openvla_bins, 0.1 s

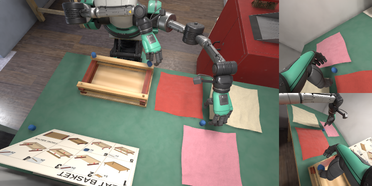R 71 -176 743, 1 49 87, 48 76 -43, 49, tips 15 15 124, 23 79 125, 6 78 125, -10 40 66, -21 39 59. L 309 96 652, -1 48 88, -16 -87 47, 60, tips 15 -9 124, 21 -84 126, 4 -84 125, -13 -85 122, -28 -87 109. Base. Camera 1511, 1 -48 -88

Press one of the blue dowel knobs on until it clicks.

126 128 129 125 131 124 119 127 124 128 128 129 128 128 130 129 127 128 129 128 128 128 128 128 128 128 128 128 159 128 128 128 128 128 128 128 128 128 128 128 128 128 128 128 128 128 128
